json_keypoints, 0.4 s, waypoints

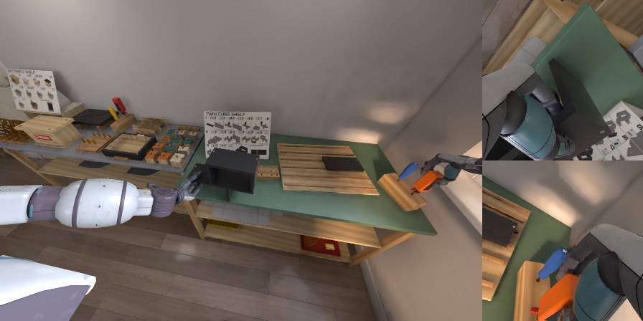R 719 -736 200, 6 -1 -100, 99 -11 6, 40, tips 7 25 151, 29 82 154, 7 89 155. L 602 311 120, 97 -26 0, 0 0 100, 10, tips 20 -36 155, 30 -65 153, 6 -66 154. Base. Camera 128 14 756, 70 12 -71, 17 -99 0
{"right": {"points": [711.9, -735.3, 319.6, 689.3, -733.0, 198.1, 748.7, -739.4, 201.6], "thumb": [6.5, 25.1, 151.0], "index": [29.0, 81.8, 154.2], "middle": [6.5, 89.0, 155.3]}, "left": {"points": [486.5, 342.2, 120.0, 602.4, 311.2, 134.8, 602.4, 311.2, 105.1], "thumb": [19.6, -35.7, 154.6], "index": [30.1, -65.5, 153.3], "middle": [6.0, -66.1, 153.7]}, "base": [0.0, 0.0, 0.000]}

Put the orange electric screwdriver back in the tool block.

{"right": {"points": [712.1, -736.1, 357.7, 677.8, -732.4, 235.4, 761.1, -741.5, 240.5], "thumb": [19.7, 14.7, 153.1], "index": [30.0, 99.8, 154.7], "middle": [5.7, 102.1, 154.8]}, "left": {"points": [486.5, 342.0, 120.0, 602.4, 311.0, 130.0, 602.4, 311.0, 110.0], "thumb": [20.8, -55.1, 149.6], "index": [29.5, -56.0, 149.4], "middle": [6.5, -60.7, 151.7]}}
